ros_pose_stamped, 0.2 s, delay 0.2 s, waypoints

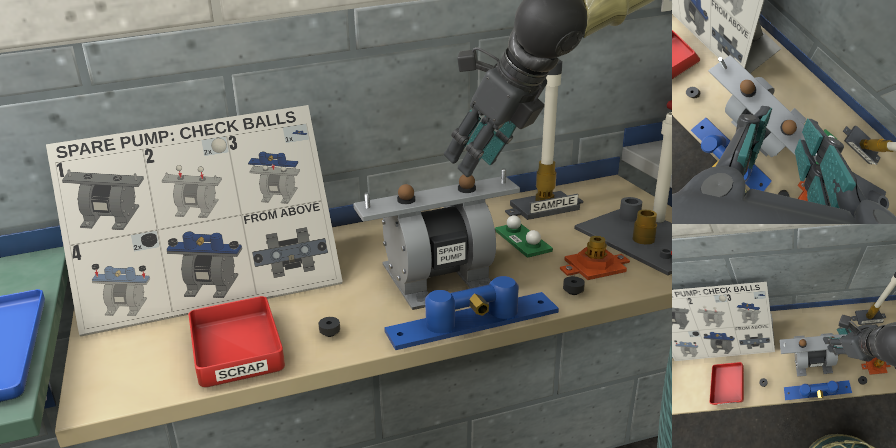R 582 135 1023, 46 22 -86, 47 -88 2, 44. Camera -312 551 1406, 87 -19 -45, -25 -96 -8
pose: {position: {x: 0.5822, y: 0.1349, z: 1.0231}, orientation: {x: -0.936, y: -0.234, z: -0.258, w: 0.055}}
gripper: {position: 0.0436}

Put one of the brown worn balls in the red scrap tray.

pose: {position: {x: 0.6079, y: 0.1302, z: 1.0251}, orientation: {x: -0.940, y: -0.164, z: -0.289, w: 0.082}}
